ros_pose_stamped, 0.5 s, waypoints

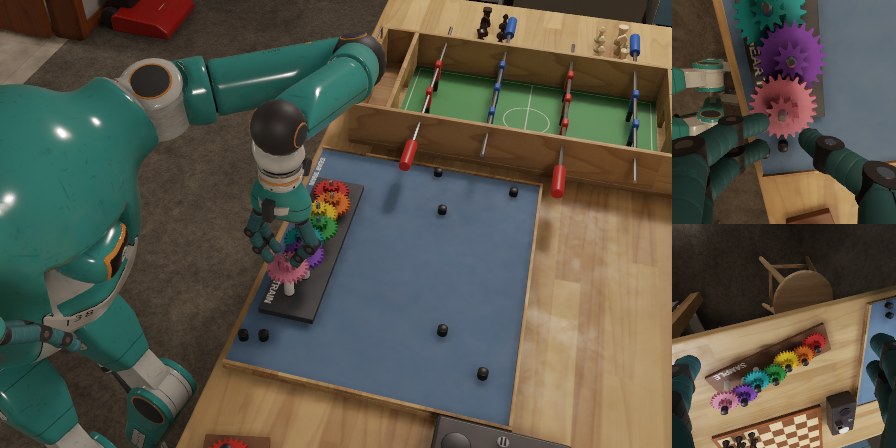R 333 -250 251, 16 23 -96, -17 96 20, 126, tips 0 -75 146, 12 74 147, -12 74 147. L 376 165 130, -1 -1 -100, 100 8 -1, 22, tips 0 20 145, 12 -19 147, -12 -19 147. Base. Camera 855 -462 952, -38 61 -70, 85 53 0
right_pose: {position: {x: 0.3333, y: -0.2502, z: 0.2508}, orientation: {x: -0.075, y: 0.987, z: 0.109, w: 0.091}}
right_gripper: {position: 0.1261}
right_thumb: {thumb_x: 0.0000, thumb_y: -0.0749, thumb_z: 0.1456}
right_index: {index_x: 0.0115, index_y: 0.0736, index_z: 0.1467}
right_middle: {middle_x: -0.0115, middle_y: 0.0736, middle_z: 0.1467}
left_pose: {position: {x: 0.3761, y: 0.1652, z: 0.1300}, orientation: {x: -0.677, y: -0.736, z: 0.007, w: 0.003}}
left_gripper: {position: 0.0221}
left_thumb: {thumb_x: 0.0000, thumb_y: 0.0200, thumb_z: 0.1454}
left_index: {index_x: 0.0115, index_y: -0.0193, index_z: 0.1468}
left_middle: {middle_x: -0.0115, middle_y: -0.0192, middle_z: 0.1466}
base: {forward: 0.0000, left: 0.0000, turn_left: 0.000}

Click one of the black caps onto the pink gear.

right_pose: {position: {x: 0.3335, y: -0.2503, z: 0.2506}, orientation: {x: -0.075, y: 0.987, z: 0.110, w: 0.090}}
left_pose: {position: {x: 0.3836, y: 0.1123, z: 0.1151}, orientation: {x: -0.880, y: -0.474, z: 0.006, w: 0.013}}
left_gripper: {position: 0.0183}
left_thumb: {thumb_x: 0.0000, thumb_y: 0.0183, thumb_z: 0.1458}
left_index: {index_x: 0.0115, index_y: -0.0178, index_z: 0.1471}
left_middle: {middle_x: -0.0115, middle_y: -0.0172, middle_z: 0.1472}
